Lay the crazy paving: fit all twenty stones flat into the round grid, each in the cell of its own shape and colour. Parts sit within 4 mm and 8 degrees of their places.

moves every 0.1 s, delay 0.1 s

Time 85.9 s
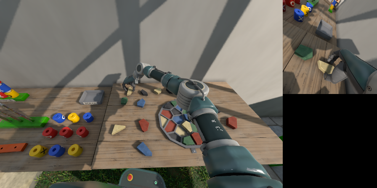C548 R478630381500600500404500527041t515520625i524575625m506576625r490540566l478539559e548568311

Rt500504500i500496500m500496500r500500501l501500500
R500501499t500498500i500496500m500496500l500500501
R500501499i500497501m500501501
Ri500496500
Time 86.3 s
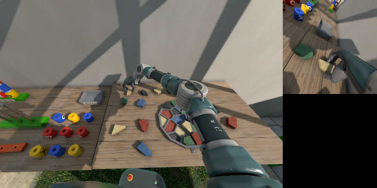C548 R478631381500600500404500527034t515521624i524570625m506572625r490540566l479539559e548568311

Rt500507499i500498499m500497499r500500499
Rt501520496i499493498m500490497r500500497l500500498
Rt502528492i499489497m499486496l501500497
Ri498488497m499487496r500500497
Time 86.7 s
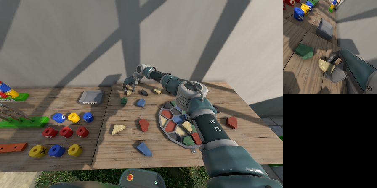C548 R478631381500600500404500527029t515525624i524568625m506571625r491540564l479539558e548568311

R500498498t502526491i498486496m499486495r500500497l501501497
hold
Rt502527491i499485496m500485495r500500497l500500498
R500499499r500500497l500500498
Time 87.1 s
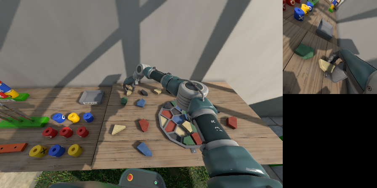C548 R478631381500600501404500527029t515526624i523568625m506571625r491540561l479540555e549568311

Rl500500498
Rr499501498l500501498
R500497498t502526491i498487496m499486495r499501498l500501498
R500492498t502525492m499487495
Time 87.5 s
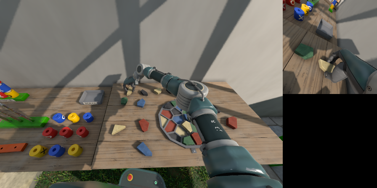C548 R479630381500600500404500527029t515525624i524567625m506570625r490541558l479541552e549568311

R500486499t502524493i498488497m499487496r500501499l500501499
R500480499l500501499
R505476497500503500500t502523493r500502499
R514475493500508500500m500488496e525479500
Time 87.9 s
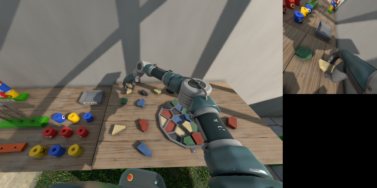C548 R479623381500600501404500528029t515525624i523567625m506570625r490542557l478542551e552564311

R529480489500516499500
R543486484500524500500t501522494i499489497m500489496
R554493480500529500500e559466481
R560496477499532501500t501521494
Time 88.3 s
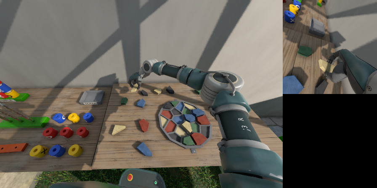C548 R496617375501600501417500556029t515525624i523567625m506570625r490543556l478542551e574551306

R561498476499534500500
R561499476499535500500
R560500476499535500500
R561500477500535500500
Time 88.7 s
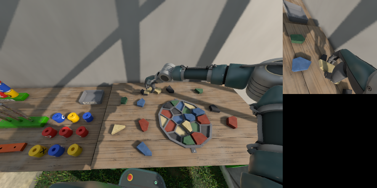C548 R522616366500600500454500589029t515525624i523567625m506570625r490543556l478542551e592537294

R562500477500535500500
R562499477499535500500e532501469
R562499478499535499500e528501470
R561499478499535499500e524502471
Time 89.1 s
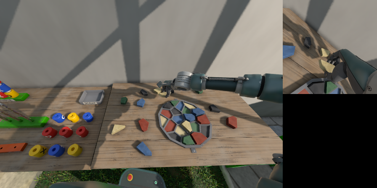C548 R548617357499600500502500600029t515525624i523567625m506570625r490543556l478542551e607538281

R561501478499535499500e522505471
R562503478500535499500e519505472
R557507479499532499500
R548509483499527499500
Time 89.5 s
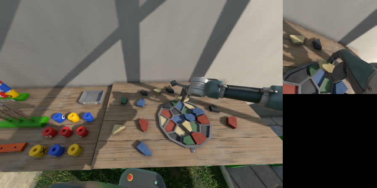C548 R573618348499600501548500588029t515525624i523567625m506570625r490543556l478542551e615540269

R535510488499520499500
R520508492499512499500
R509504496499506499500
R502501499
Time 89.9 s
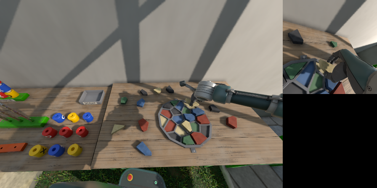C548 R584621345499600500565500576029t515525624i523567625m506570625r490543556l478542551e617542265

hold
hold
R499499499
R499501499500499499500
R498505500500497499500
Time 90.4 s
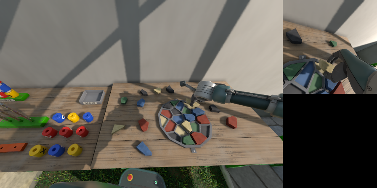C548 R584621345500600500565500576029t515525624i523567625m506570625r490543556l478542551e617542266

R497508501500497500500
R498510501500498500500
R498510500501499500500
R499510499
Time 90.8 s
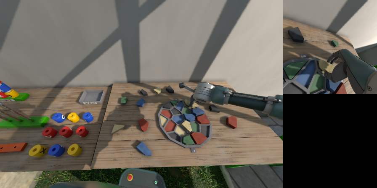C548 R584625346500600500562500578029t515525624i523567625m506570625r490543556l478542551e617544267

R499508499t500511497i500495498m500494498
R499504500t500501500i500499500m500499500
R498502499t500501500i499500500m500499500
Rt500501500i500499500m500499500
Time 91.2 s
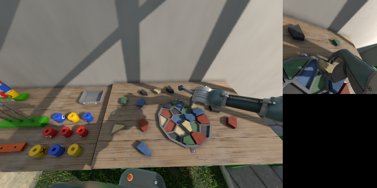C548 R584628346500600500562499578031t515523625i523568625m506571626r490543556l478542551e617546267

Ri500499500
hold
Rt500503500
hold
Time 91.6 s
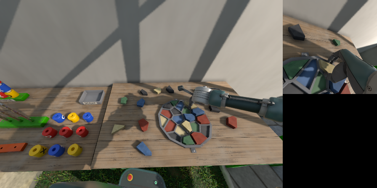C548 R583628346500600501562499578032t515522625i523568626m506571626r490543556l478542551e617546267

Rt500504499
R499500500m500498499
Ri500498499
Rt500504499
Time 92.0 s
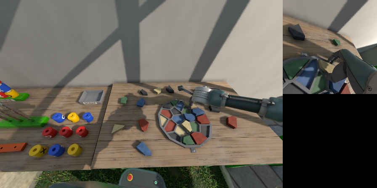C548 R583628346500600501562499578032t515523624i523568625m506571625r490543556l478542551e617546268

Rt501506499i500498499m500497499r500498510l501497508
Rt501511498i500495499m500495499r500498508l501497507
Rr500500502l500500502
Rt500503500i500498500m500498500r500500498l500500497
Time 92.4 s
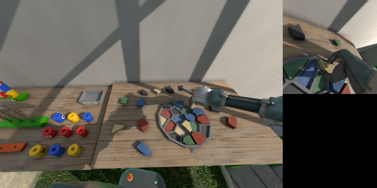C548 R583629346500600500562499578030t515524624i524568625m506571625r490541563l479539557e617546268

R499499499t500499500i500501500m500501500r500501494l500502495
R499495499t500498500i500502500m500502500r500501495
R499491499t500501500i499500500m500499500r500502497l500502498
R498485500t500500499i499500500m500499500r500501499
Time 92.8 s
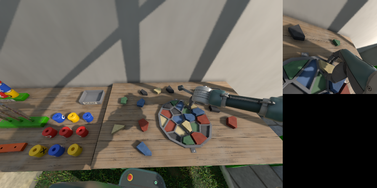C548 R583627346500600500562499578033t515522625i523569625m506572625r490542557l478542552e617545267

R497481502t500497500i500504500m500503500r500499501l500499501
R492481509500502500500t500491500i501511500m500510500r500498504l500500503
R486485519500505500500t500490500i501511500r500499504l500498505
R476491535500509500500t500493500i500508500m500506500r500499503l500500503
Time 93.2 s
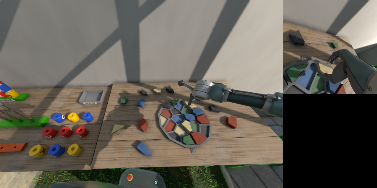C548 R580620350500600500565500576048t515515624i524578625m506579625r490541560l478541555e615543271

R467496549500512499500r500500502l501498504e460496555
R461500557500514499500r500500502e448501561
R460502558500514499500r500500502l501499503e442508557
R464507550500512500500r500500502e445515546
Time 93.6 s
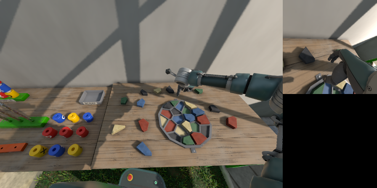C548 R566620372501600499578500563054t515512624i523581625m506581625r490541563l479539559e595544294

R471510541501510500500r500500502l500500501e451518535
R482511526501507500500r500500502e466515521
R491509513
R497505504501501500500
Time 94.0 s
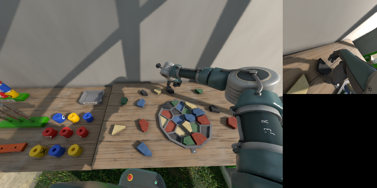C548 R558625384500600499584500554054t515512624i523581625m506581625r490540566l479539560e580549303

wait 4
R500499499
hold
R500499499
hold
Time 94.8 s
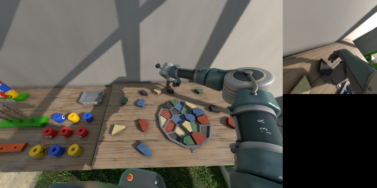C548 R558625385500600500584500554054t515512624i523581625m506581625r490540566l479539560e580549304

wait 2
R499503500
R499507500t500502500i500498500m500498500
R499510500t500506500i500497500m500497500
R500509499t500502500i500498500m500498500
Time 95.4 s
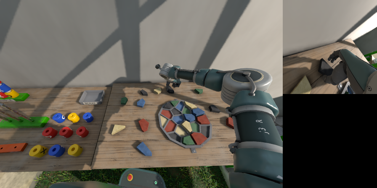C548 R558628385500600500584500554051t515514624i523580625m506579625r490540566l479539560e579551304

R499507499t500505500i500497500m500497500
R499505499t501512498i500493499m500493498r500500497l500500498
Rt500504500i500496500m500495500r499500500l501500500
R499501499t500497500i500496500m500496500r500500501
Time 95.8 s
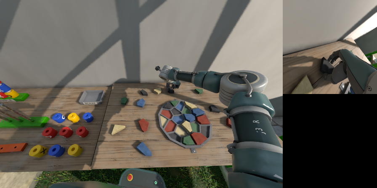C548 R558630385500600500584500554039t515520624i524576625m506573624r490540564l479539559e579553304

Ri500501501m500497501l500500501
R499501499t501510499i500496500m500497499r500500499l500500499
Rt502524495i499490498m500492497r500500497l500500497
Rt503533490i499485496m500487495
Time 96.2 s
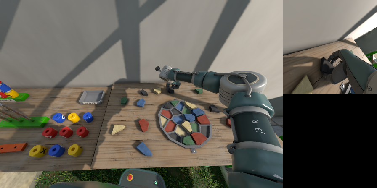C548 R558631385500600500584500554037t515521624i524574625m506571625r490540564l479539558e579553304

R499498499t502529491i499485496r500500497l501500497
R499494499t502530491i498484496m499485495r500500497
R499489499l501501498
R499482499t503529491r500500497l500500498
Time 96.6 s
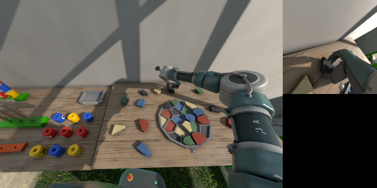C548 R558629385500600500584500554035t515522624i523574625m506571624r490540561l479539555e579552304

R500476497500501500500t503528492i499485497m500487496l500500498
R504474489500503500500t503526492i499486497m500488496r500501497l500500498e508483495
R508476478500506500500t503525493i499487497l500501498
R515482462500511499500t503523494i499488498m499489497
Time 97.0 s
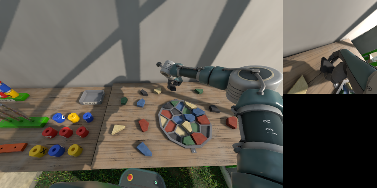C548 R560619380500600500586500551036t515522624i524573625m507571625r491541558l479540552e583545301

R520489449500515499500r499501499l500501499
R524495440500518500500t502522495i499489498r499501499l500501499e534493475
R525498436500520500500t502521495m500490497e534494472
R526500435499520500500t502520495r500501499l500501499e533497470
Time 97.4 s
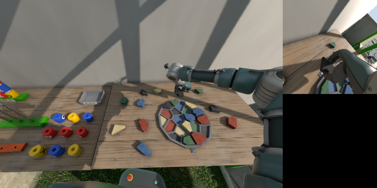C548 R569616358500600501596499528036t515521624i524574625m506571625r490542556l478541551e597541291

R526500434499520500500t502519495i499490498m500491497e533501467
R526499435499520500500e532502464
R526500434499520500500t501520495i499489498r500501500e530504462
R526503435499520500500t502522494i499488497m499489496e529505459
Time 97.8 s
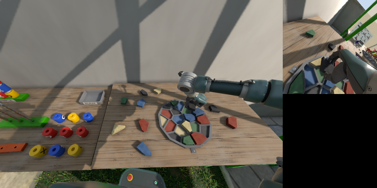C548 R580616331500600501600500500036t515521624i524574625m506571625r490543556l478542551e611542276

R525505436499519500500t502524493e526506457
R521508444499517500500
R517510455499514500500t502525493i499487497m500489496
R511509471499509500500t502526493m500488496
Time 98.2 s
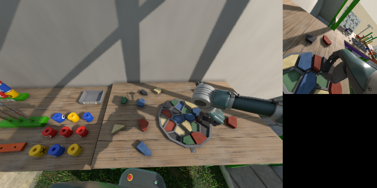C548 R590619308500600501597500476036t515522624i524574625m506571625r490543556l478542551e620545260

R505507485499505499500
R501503494
Rt502524493m499489496
Rt502523494i498488498
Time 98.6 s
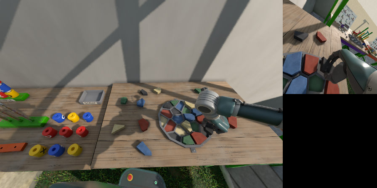C548 R592621304501600500596499472036t515521624i524573625m506571625r490543556l478542551e621546258

hold
hold
R498503499500502500500
R497507499500504500500t502522494m500490497
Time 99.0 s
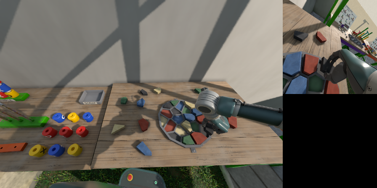C548 R592622304500600500596500471036t515521624i523574625m506571625r490543556l478542551e621546258

R497510499501504500500
R498510499i500489498
R499510499500501500500t501521495
R499509499t501516497i499492499m500493498
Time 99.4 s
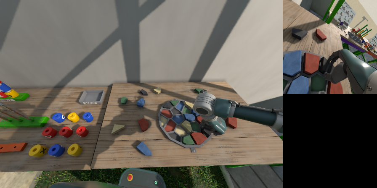C548 R591626304500600500595500468036t515521624i524574625m506571625r490543556l478542551e621548260

R499507499t500506499i499497499m500497499
R499504499t500501500i499500500m500499500
Rt500501500m500499500
Rm500499500
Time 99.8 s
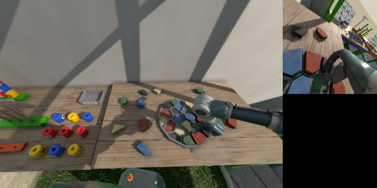C548 R591628304500600500595500468039t515519625i523575626m506572625r490543556l478542551e620549261

Ri500499500
Rt500505499i501498499r500497510l501497509
Rt500506499m500498499r500499504l500499504
Rt500502500i500499500m500499500r500501500l500501500
R499498499t500499500i499501500m500501500r500501497l500501497
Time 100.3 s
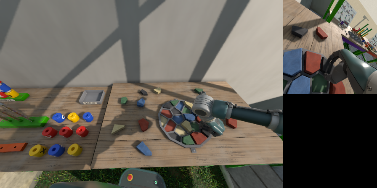C548 R591629304500600500595500468038t515520624i524575625m506572625r490542560l478541555e620549261

R499495499t500498500i499502500r500500498l500501498
R499491499i500501500r500500498l500501499
R499485500t500499500i500501500m500501500l500501499
R501482502500499500500t500496500i500504500m500506500r500500501l500499500e503491493
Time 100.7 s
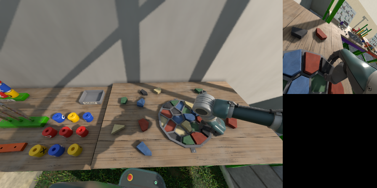C548 R591625304500600500595500467042t515518624i523576625m506573625r490542558l478542552e621548259

R507482509500495500500t500492500i500507500m500510500r500498503l500499502
R514485518500491500500t500494500r500497504l501497503
R526490532500484500500i501503500r500497504l501499503
R537496543500478500500
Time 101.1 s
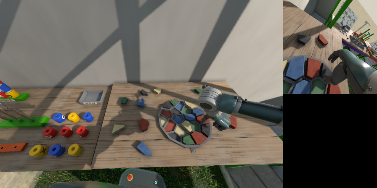C548 R597620312500600500598500480056t514511624i523583625m506583625r490539562l478539555e622546257

R544500551500474500500r500500502l500500502e501497496
R545502553501473499500e500496499
R540506548501475499500r500501502l500500502
R532511538501479499500
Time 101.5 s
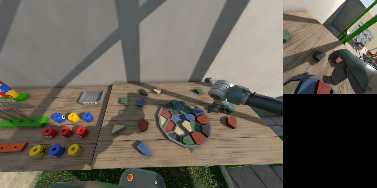C548 R615621333500600499599500516057t515511624i524583625m506583625r490539564l478539557e621545257

R521511524501486500500l500500502
R510509512501493500500r500501501
R503505505l501500501
hold
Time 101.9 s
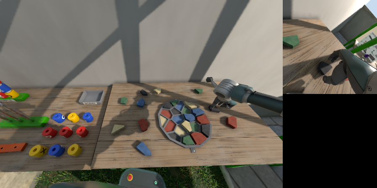C548 R622625340500600499596500529057t515511624i524583625m506583625r490540566l478539559e621547258

hold
hold
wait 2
R499503499
R500507499t500502500i500498500m500498500
